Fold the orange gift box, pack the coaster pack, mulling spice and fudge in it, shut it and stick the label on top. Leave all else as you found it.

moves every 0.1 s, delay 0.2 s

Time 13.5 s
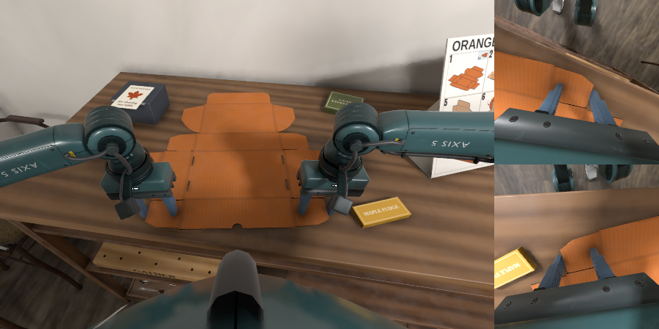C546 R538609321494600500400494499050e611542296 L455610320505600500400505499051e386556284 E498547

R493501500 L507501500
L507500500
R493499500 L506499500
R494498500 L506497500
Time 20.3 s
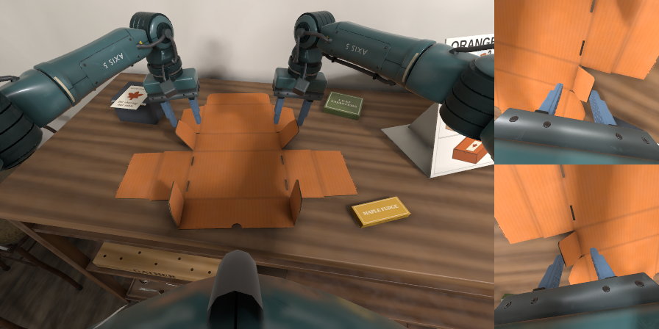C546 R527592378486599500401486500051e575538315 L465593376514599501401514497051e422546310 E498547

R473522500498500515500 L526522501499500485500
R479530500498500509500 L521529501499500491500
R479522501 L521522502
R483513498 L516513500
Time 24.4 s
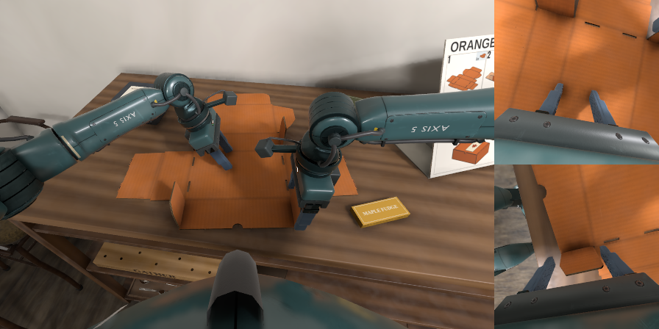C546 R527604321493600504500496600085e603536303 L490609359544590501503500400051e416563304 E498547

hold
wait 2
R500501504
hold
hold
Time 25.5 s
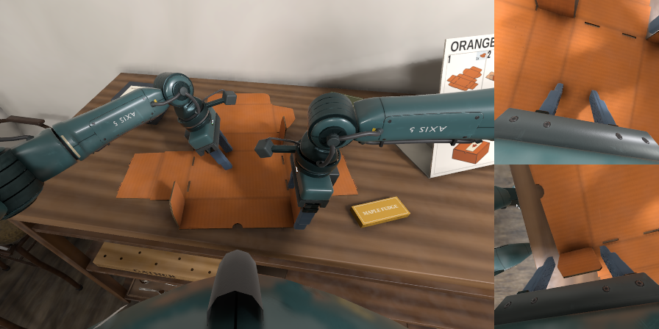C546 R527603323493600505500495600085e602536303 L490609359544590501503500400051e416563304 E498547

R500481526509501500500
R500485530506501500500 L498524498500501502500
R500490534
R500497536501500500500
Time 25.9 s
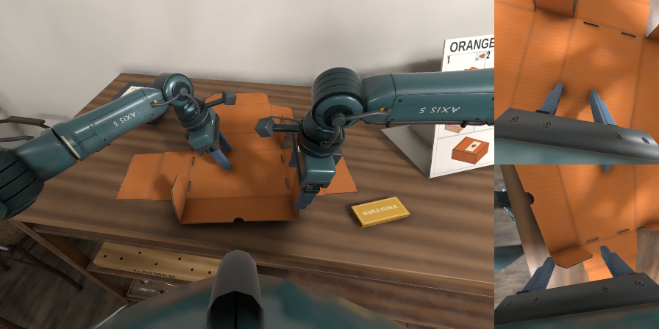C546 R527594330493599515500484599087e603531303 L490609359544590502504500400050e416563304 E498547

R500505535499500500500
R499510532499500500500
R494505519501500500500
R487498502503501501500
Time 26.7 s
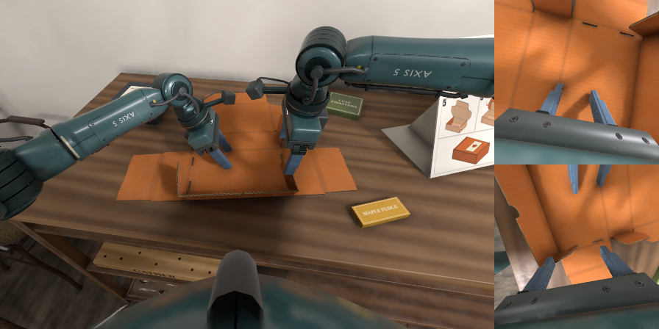C546 R520588340488598517501483599086e597529306 L490609359544590501503500400050e415563303 E498547

R478527470503500502500
R480530478502500500500
R485519499
R490502518498500500500
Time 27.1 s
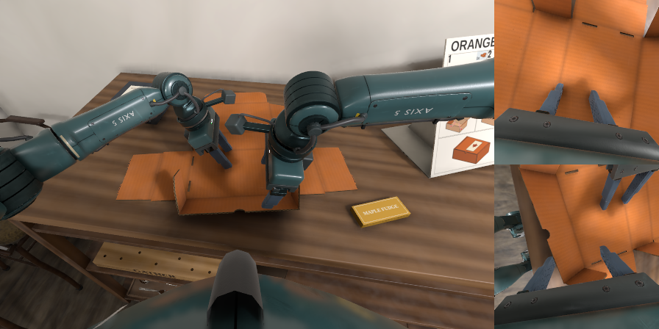C546 R510594326482596523503478597085e594531308 L490609359544590501503500400050e415563303 E498547

R495495525494499500500
R497494527490498500500
R498502528487498500500
R499512526485498500500
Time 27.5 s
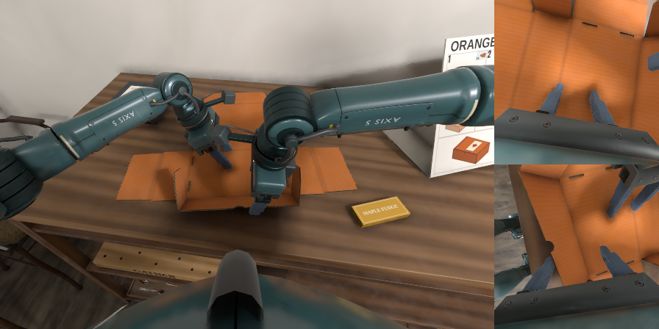C546 R505597329483597519502481598086e588534311 L490609359544590501503500400050e415563303 E498547

R499520519485498500500
R499524512487498500500
R500526506492498500500
R502525502496499500500
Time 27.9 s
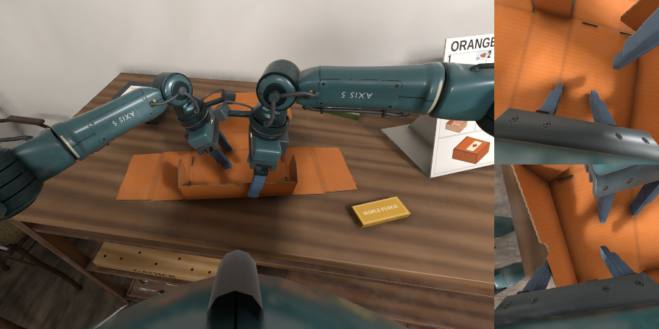C546 R505601337483598497499503600086e583538313 L490609359544590501503500400050e415563303 E498547

R503523500498500500500
R503523499
R503523499497500499500
R503523498
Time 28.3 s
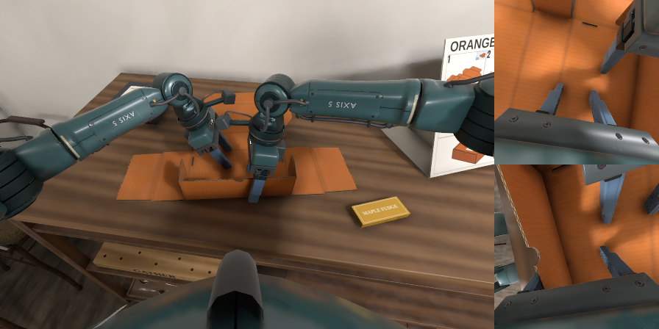C546 R504608338482598490497510599085e581543314 L490609360544590502503500400050e415563304 E498547

hold
hold
L499515498499500503536
L499505499499498503500
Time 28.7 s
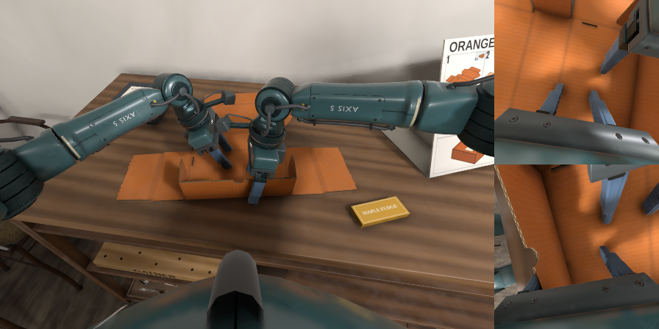C546 R504608339482598493497506600085e582543314 L490609360544590502503500400049e415563304 E498547

L496492501500498503500
L491477504500499503500
L483465510500499503500
L477464512500500504500
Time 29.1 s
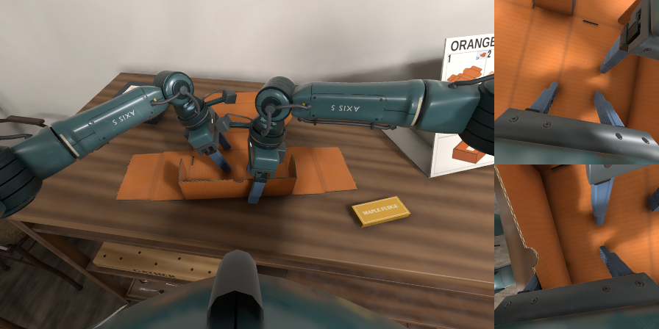C546 R504608338482598494497506600085e582542313 L489606359541591502506500400077e414560304 E498547

L471467517499500507500
L469474522498500510500
L467483528497501514500
L466492531496501516500
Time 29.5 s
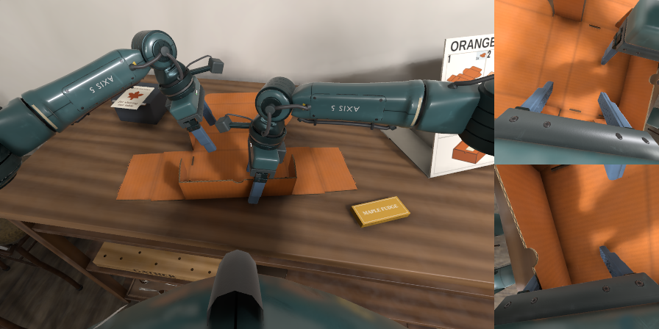C546 R504608338482598494497506600085e582543313 L479591364535594503507500400085e413552306 E498547

L474508524497500514500
L483523516498500510500
L491535509499500507500
L497540505499500504500
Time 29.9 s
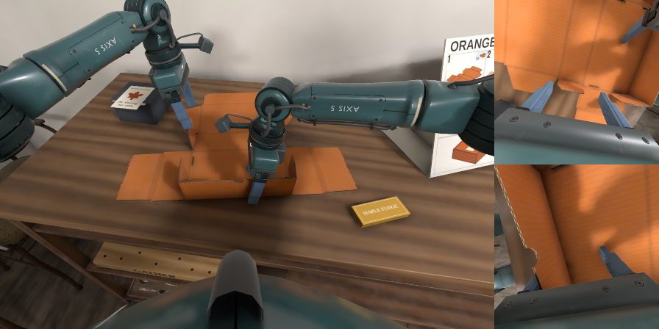C546 R504608338482598494497506600085e582543313 L466587374515599498506497400085e422543311 E498547

L501535502500500502500
L501525502500500502500
L500515502
L500507502
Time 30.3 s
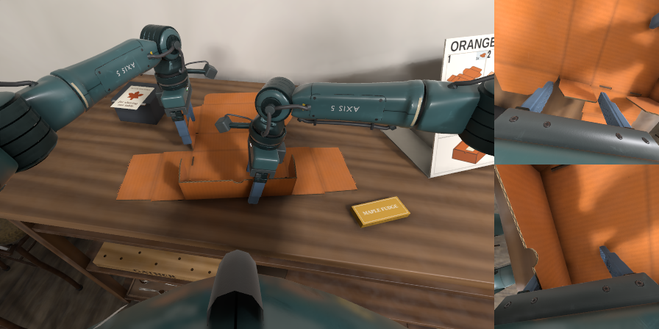C546 R504608338482598494497506600085e582543313 L464601376508600497506497400085e426548311 E498547

hold
hold
hold
hold
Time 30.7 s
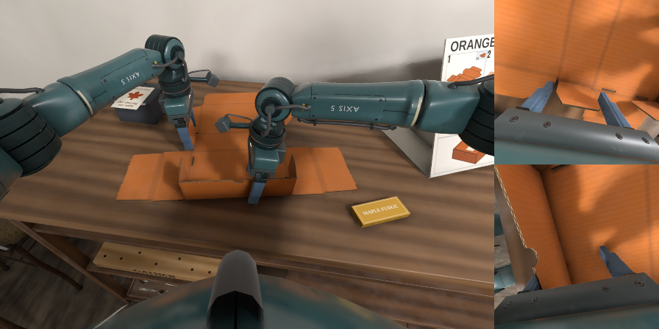C546 R504608338482598494497506600085e582543313 L464604375507600497506497400085e426549311 E498547

L500503503
L500504504
L500505504
hold
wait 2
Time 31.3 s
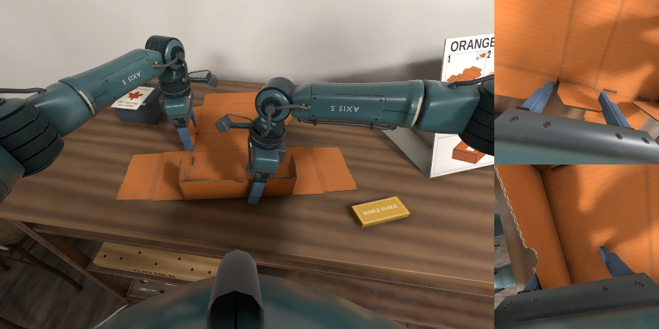C546 R504608338482598494497506600085e582543313 L464605376507600497506497400085e427549311 E498547

L501496496497501500500
L502489489495502500500
L502484486492502499500
L501482485490501499500
L501484481490501499500
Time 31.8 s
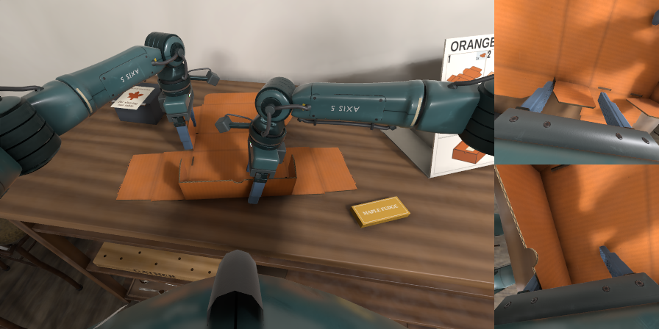C546 R504608338482598494497506600085e582543313 L465602373507600494505494400086e426548311 E498547

L501488477492501498500
L501494474494501495500
L501499473496500493500
L501505472498500493500
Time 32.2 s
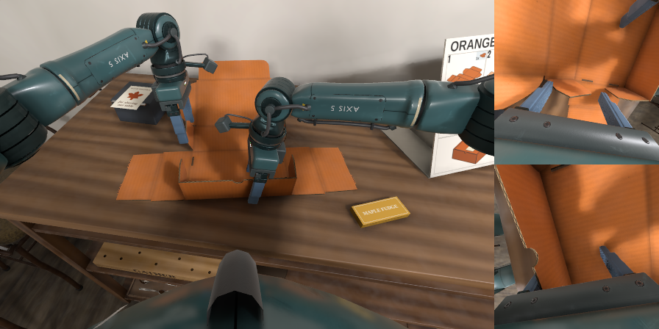C546 R504608338482598494497506600084e582543313 L465593366509598485503485401087e422545310 E498547

L501510472499500494500
L501515474500500496500
L501518477501499498500
L502519484503498500500e486515488
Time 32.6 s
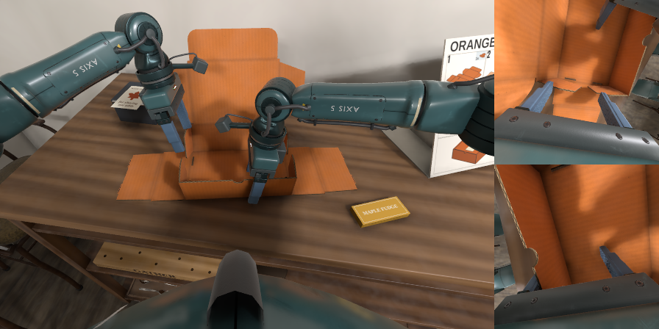C546 R504608338482598494497506600085e582543313 L466590355519597488502488401086e409549305 E498547

L503520491505498501500e490514490
L504521495504498501500e494511493
L505526494503499501500e495510494
L503528494
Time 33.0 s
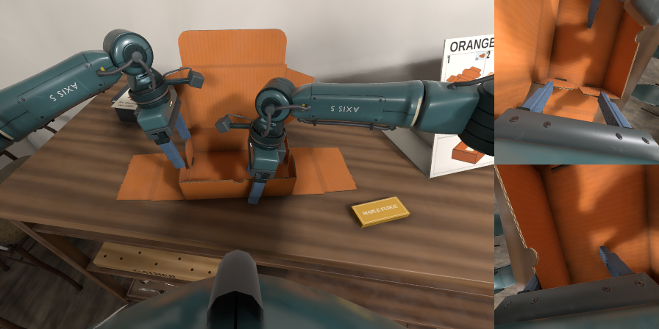C546 R504608339482598494497506600084e582543313 L466592349522598499504498400084e401553299 E498547

hold
hold
hold
R503513500493499499500
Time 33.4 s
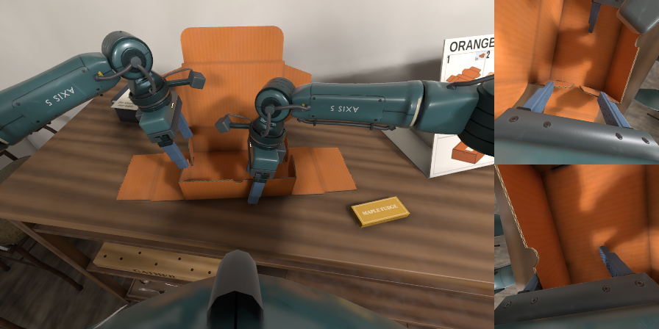C546 R504608339482598494497506600084e582543313 L468592349523597504506502400083e400553299 E498547

R503502501494498499500 L500528494499501503500
R503484502496498499500
R504463503500499499500e505477500
R506449501504500500500e512469496
